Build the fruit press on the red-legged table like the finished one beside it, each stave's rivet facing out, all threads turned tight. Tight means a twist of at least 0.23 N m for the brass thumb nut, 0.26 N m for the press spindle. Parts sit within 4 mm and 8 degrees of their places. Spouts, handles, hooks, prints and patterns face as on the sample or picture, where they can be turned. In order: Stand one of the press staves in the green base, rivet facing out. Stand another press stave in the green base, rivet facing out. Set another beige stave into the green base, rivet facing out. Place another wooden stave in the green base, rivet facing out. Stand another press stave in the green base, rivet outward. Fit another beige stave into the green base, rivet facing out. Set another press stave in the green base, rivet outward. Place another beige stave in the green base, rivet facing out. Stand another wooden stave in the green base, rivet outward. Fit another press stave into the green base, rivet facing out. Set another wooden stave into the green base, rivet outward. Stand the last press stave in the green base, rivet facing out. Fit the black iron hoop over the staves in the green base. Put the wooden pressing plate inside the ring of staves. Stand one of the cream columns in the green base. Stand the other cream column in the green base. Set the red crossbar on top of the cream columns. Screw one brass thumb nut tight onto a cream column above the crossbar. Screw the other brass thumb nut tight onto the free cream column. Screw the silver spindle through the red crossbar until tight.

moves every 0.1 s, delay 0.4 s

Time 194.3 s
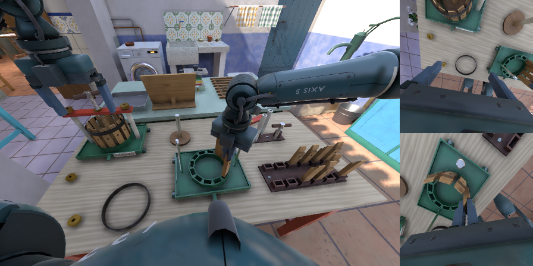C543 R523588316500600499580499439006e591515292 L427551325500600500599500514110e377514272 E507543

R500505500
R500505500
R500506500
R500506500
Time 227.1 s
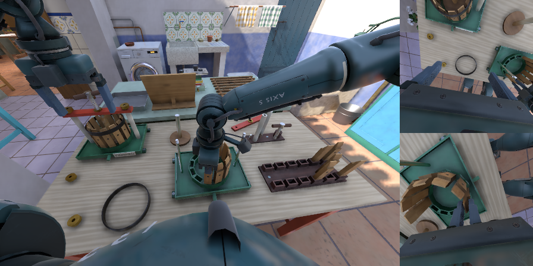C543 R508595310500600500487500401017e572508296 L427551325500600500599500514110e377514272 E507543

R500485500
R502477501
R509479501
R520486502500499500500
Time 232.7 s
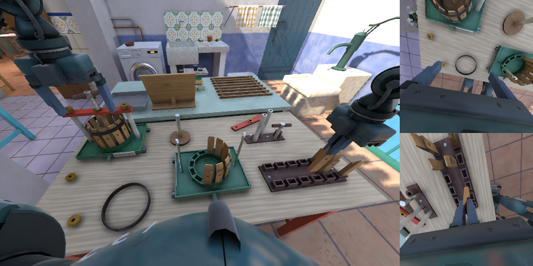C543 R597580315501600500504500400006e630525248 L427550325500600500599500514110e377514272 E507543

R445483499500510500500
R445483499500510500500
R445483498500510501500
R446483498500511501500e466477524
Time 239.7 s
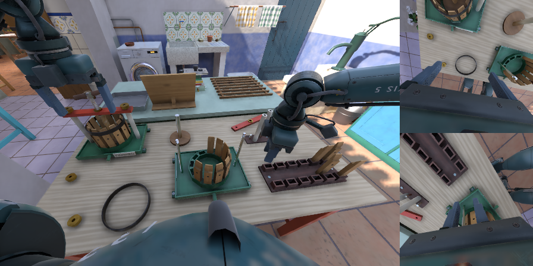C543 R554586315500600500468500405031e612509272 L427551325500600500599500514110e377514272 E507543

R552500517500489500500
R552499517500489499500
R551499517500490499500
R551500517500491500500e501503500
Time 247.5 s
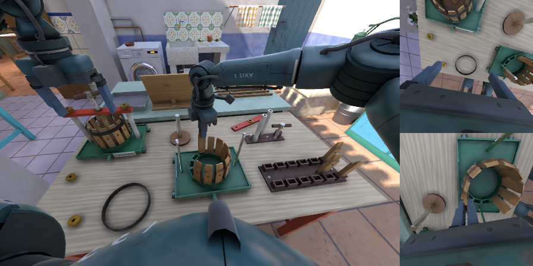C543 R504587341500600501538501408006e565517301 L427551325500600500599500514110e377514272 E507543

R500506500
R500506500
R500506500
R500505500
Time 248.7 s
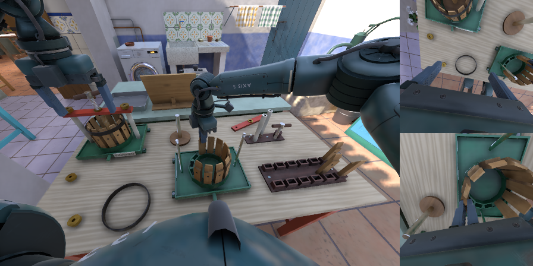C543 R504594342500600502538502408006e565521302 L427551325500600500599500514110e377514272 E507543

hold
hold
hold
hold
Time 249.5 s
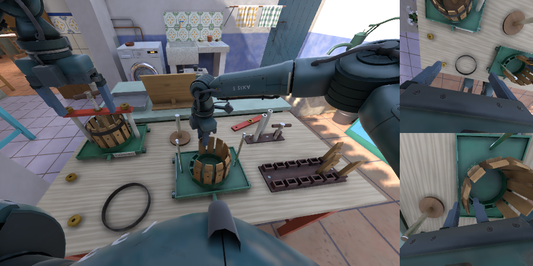C543 R504596342500600502538502408031e564521302 L427551325500600500599500514110e377514272 E507543

R509480502500501500500
R520487503499502500500
R536493505499502500500
R548496507500503500500
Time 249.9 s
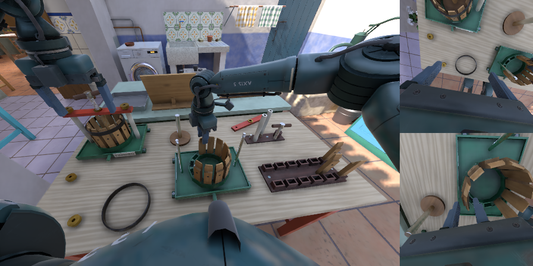C543 R504591342500600502538502408031e565520302 L427551325500600500599500514110e377514272 E507543

R553499508500504500500e537496488
R554500508500504500500
R554500508500504500500
R555500508499505499500
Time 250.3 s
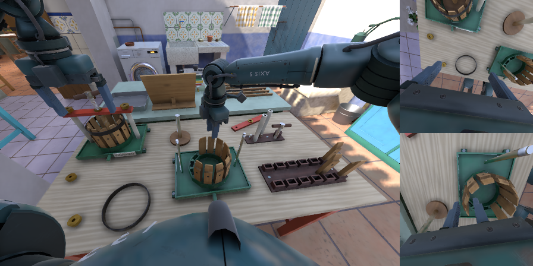C543 R516586343500600502536502407031e572517300 L427551325500600500599500514110e377514272 E507543

R554500507499505499500
R554500506500505500500
R555500503500505500500e528501482
R555500499500505499500
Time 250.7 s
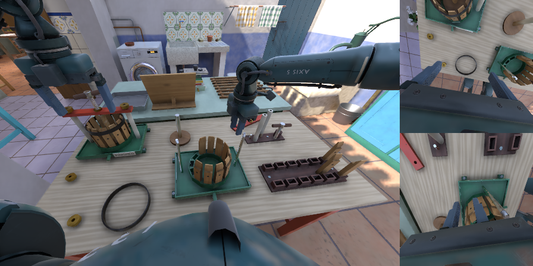C543 R536586346499600502531502405031e588516294 L427550325500600500599500514110e377514272 E507543

R554499495500505499500
R553500489499505500500
R552499484499505500500
R551499481500505499500
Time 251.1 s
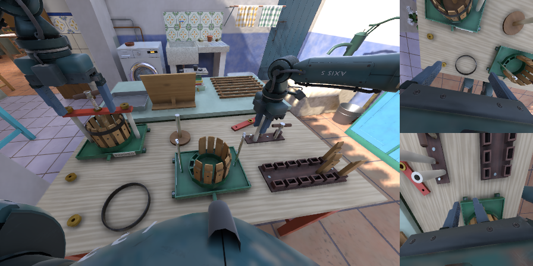C543 R562586347500600501523501403031e601517287 L427550325500600500599500514110e377514272 E507543

R551499479500505499500e526503468
R551500478500505500500e523503468
R550500478499505500500e521505468
R549500478499505500500e519509469
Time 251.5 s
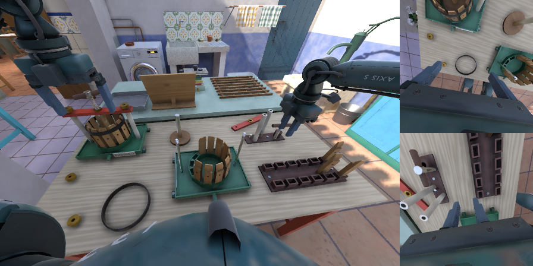C543 R581586343500600500517501401031e613519277 L427550325500600500599500514110e377514272 E507543

R549500479500504499500e516508470
R545501480500503499500e513509474
R536502483499502500500e511514479
R527504488499502500500
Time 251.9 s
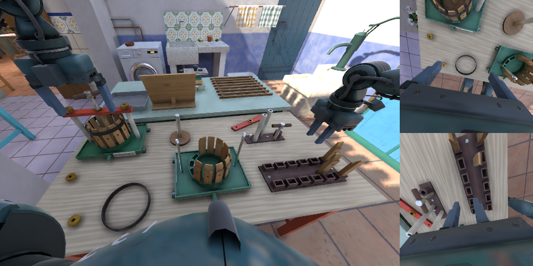C543 R605586332499600500509500400031e623521263 L427551325500600500599500514110e377514272 E507543

R517506493
R508506497
R503506499
R501505500
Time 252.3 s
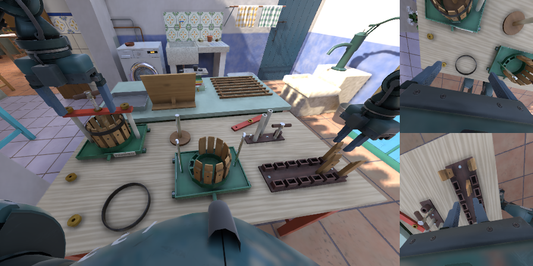C543 R622587324499600500504500400031e629526251 L427551325500600500599500514110e377514272 E507543

R500503500
hold
R500501500
hold
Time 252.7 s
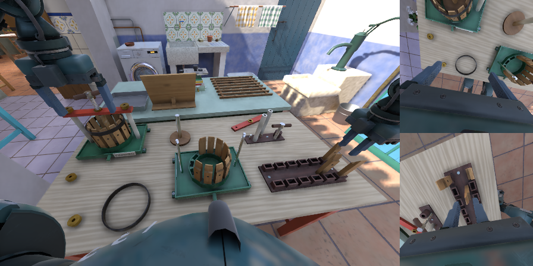C543 R626589323500600500504500400031e630528249 L427551325500600500599500514110e377514272 E507543

hold
hold
R499509500
R499518500
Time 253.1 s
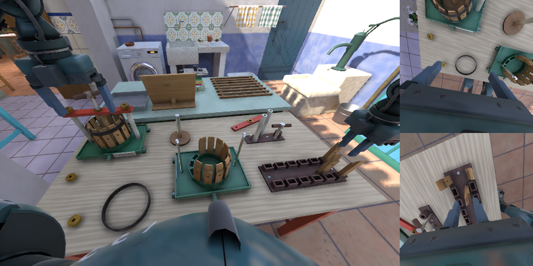C543 R626590323500600500504500400031e630528249 L427551325500600500599500514110e377514272 E507543

R499524500
R499524500
R499518500
R500510500
hold
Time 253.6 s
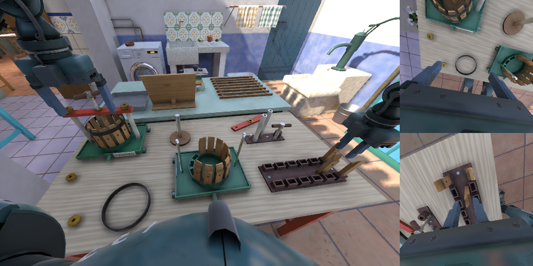C543 R626594323500600500504500400031e630529250 L427551325500600500599500514110e377514272 E507543

hold
R500500500501500500469
hold
R500499500500500500500
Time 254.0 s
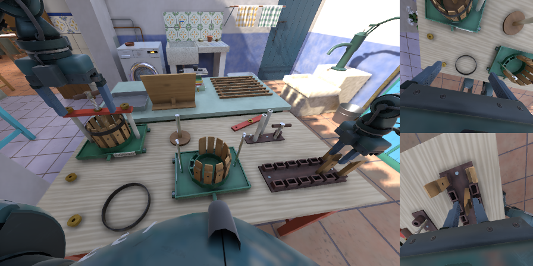C543 R625601323500600500504500400031e630531251 L427551325500600500599500514110e377514272 E507543

hold
hold
hold
R500498500
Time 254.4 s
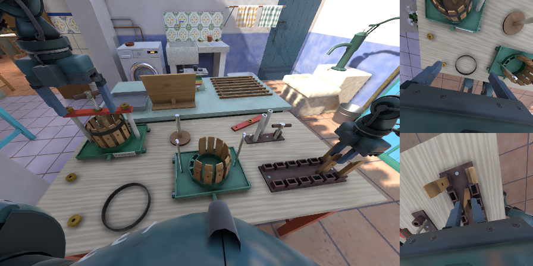C543 R625602323500600500504500400019e631532250 L427551325500600500599500514110e377514272 E507543

R500487500
R499474500500501500500
R494464500500503500500
R488460500500505500500
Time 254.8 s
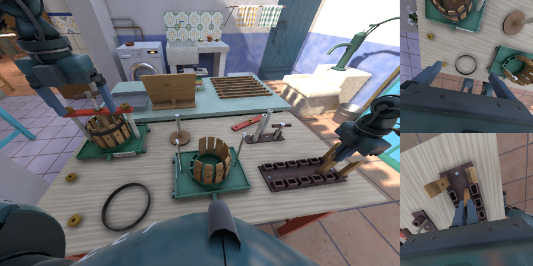C543 R625601323500600500504500400006e631532250 L427551325500600500599500514110e377514272 E507543

R476463500500507500500e497485501
R464469499500508500500
R454477498500509500500
R448483498500510500500
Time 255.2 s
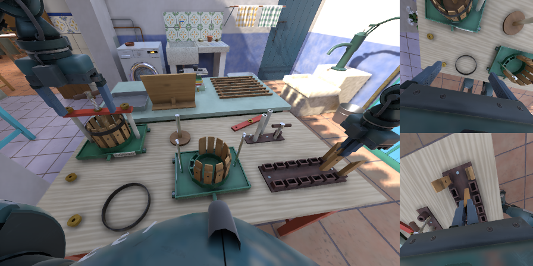C543 R624592323500600500502500400006e631530249 L427551325500600500599500514110e377514272 E507543

R447486498499512500500
R446486498500512500500e488482517
R445487498500512501500
R445488497500513501500
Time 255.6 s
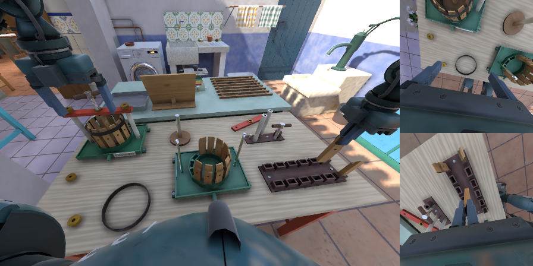C543 R610578323500600501490501400006e629524251 L427551325500600500599500514110e377514272 E507543

R446488498500514501500
R446488498500514500500
R446487498500514500500e475479523
R445487497500514500500e472478523
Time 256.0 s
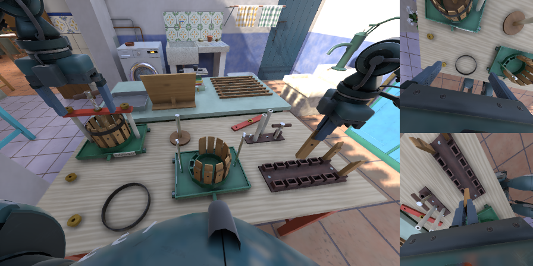C543 R590573322501600500476500403006e624517258 L427551325500600500599500514110e377514272 E507543

R446487498500514501500e469479522
R446488498500514501500
R446487498501514500500
R446487497501514500500
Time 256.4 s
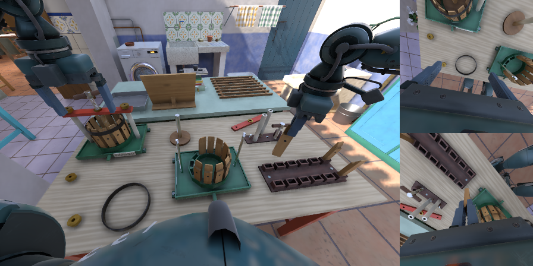C543 R567568321500600500457500410006e615510268 L427551325500600500599500514110e377514272 E507543

R446487498500513501500
R446488498500513501500e457483515
R445488498500513500500e454483512
R446489497500513500500e453487510
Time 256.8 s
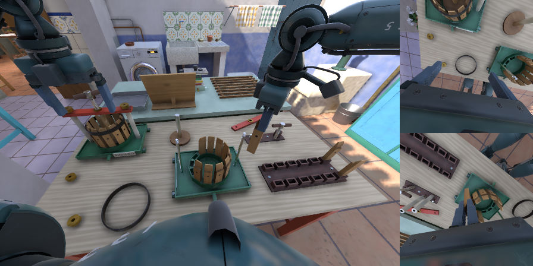C543 R541561320500600500437500422006e601501277 L427550325500600500599500514110e377514272 E507543

R451496497500511500500
R457504498500510501500
R466516498500508501500
R475527499500507500500
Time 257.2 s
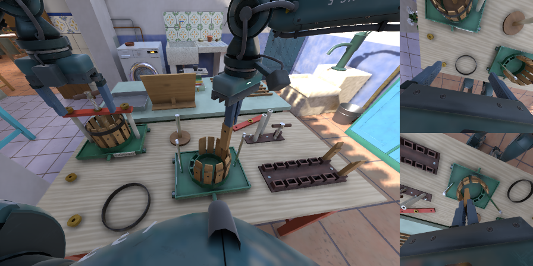C543 R521557320500600500425500434006e582494284 L427551325500600500599500514110e377514272 E507543

R486538499500508500500
R494545499500508501500
R499545500501507501500
R500540500501506500500e493510507
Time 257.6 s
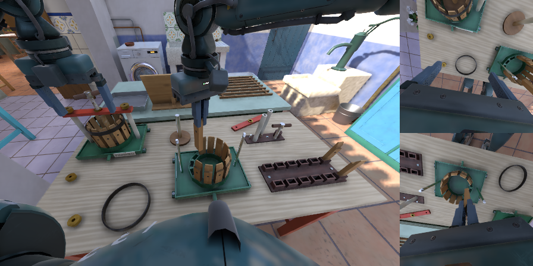C543 R501556319500600500415500447006e566493288 L427551325500600500599500514110e377514272 E507543

R500531499500504500500
R500522499500502500500
R500513500
R500507500
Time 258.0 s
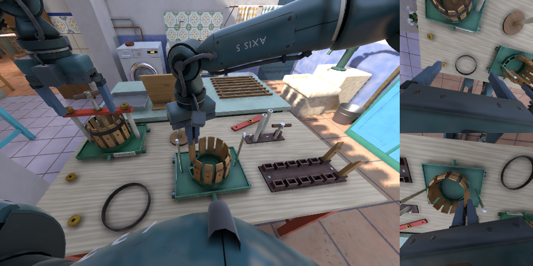C543 R496575319500600500409500458006e561499293 L427551325500600500599500514110e377514272 E507543

R500504500
hold
hold
hold
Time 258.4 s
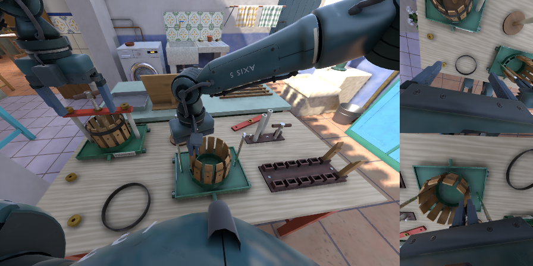C543 R496585319500600500407500462006e559502295 L427551325500600500599500514110e377514272 E507543

R499501501
R498503501499500500500
R498505500
R499506500499500500500
R500506500
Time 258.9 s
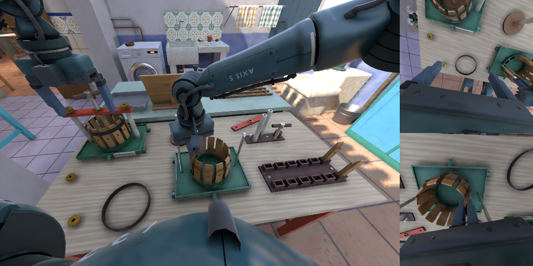C543 R496586319500600500408500462006e559502295 L427551325500600500599500514110e377514272 E507543

R500506500
R500505499
R500505499
R500506500
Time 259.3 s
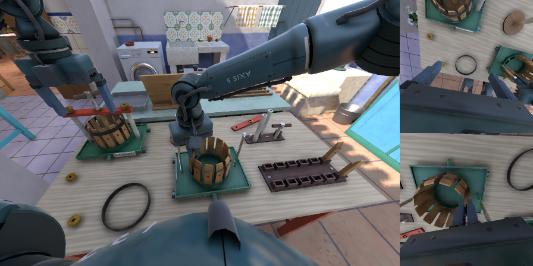C543 R495588319500600499407499462006e558504296 L427551325500600500599500514110e377514272 E507543

R500506500
R500506500
R500506500
R500506500
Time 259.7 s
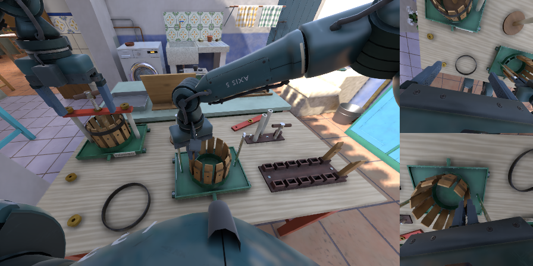C543 R495590319500600499408499462006e558505296 L427551325500600500599500514110e377514272 E507543

R500505500
R500505500
R500504500
hold
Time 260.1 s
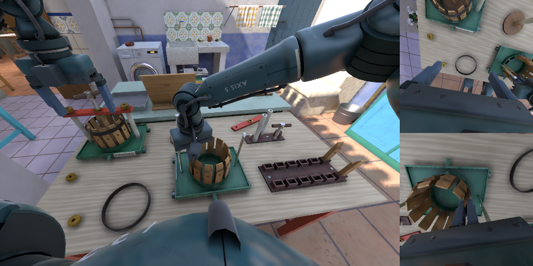C543 R495593319500600499408499462006e558506297 L427551325500600500599500514110e377514272 E507543

hold
R500500500500500500525
hold
hold
